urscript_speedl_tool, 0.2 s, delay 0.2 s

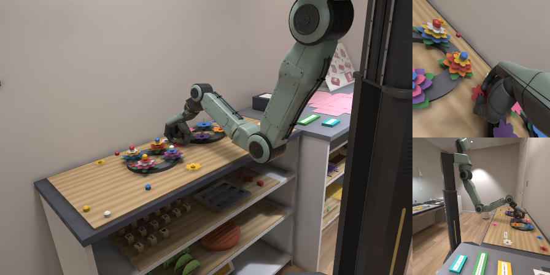R -148 502 1210, 0 100 0, -84 0 54, 7, tips 22 38 129, 24 76 131, 8 52 90, -13 48 79. Base. Camera 514, -2 37 93, 100 6 0

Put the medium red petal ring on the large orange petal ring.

speedl(in_tool([0.000, 0.000, 0.000, 0.00, 0.00, 0.00]), a=5)
rq_move(254)
set_thumb([0.000, 0.010, 0.000])
set_index([0.001, -0.017, 0.000])
set_middle([0.000, 0.000, 0.000])
set_ring([0.000, 0.000, 0.000])
set_base([0.000, 0.000, 0.00])
